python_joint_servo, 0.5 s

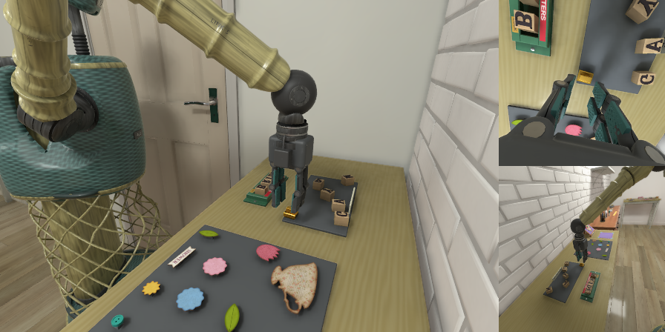R joints 144 29 8 95 -36 -54 128, 768 -408 65, 0 1 -100, 90 -43 0, 34. Torso joints 568. Base. Camera 739 -929 355, -10 92 -38, 99 11 -1
arm.servo_j([2.506, 0.515, 0.143, 1.665, -0.628, -0.936, 2.228])
arm.gripper.move(0.034)
torso.move(0.568)
base.move(0.000, 0.000, 0.000)

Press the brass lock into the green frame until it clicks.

arm.servo_j([2.500, 0.514, 0.140, 1.664, -0.630, -0.928, 2.227])
